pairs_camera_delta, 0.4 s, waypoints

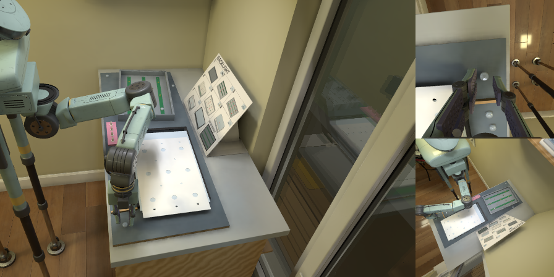R -260 247 1015, -13 77 63, -97 1 -22, 26. Base. Camera 913, 13 -77 -63

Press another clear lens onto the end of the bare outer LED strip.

position x=-3 y=+17 z=+15 rotation rx=+0.1 ry=-0.4 rz=-0.3 | base forward=+0 left=+0 turn_left=+0.0
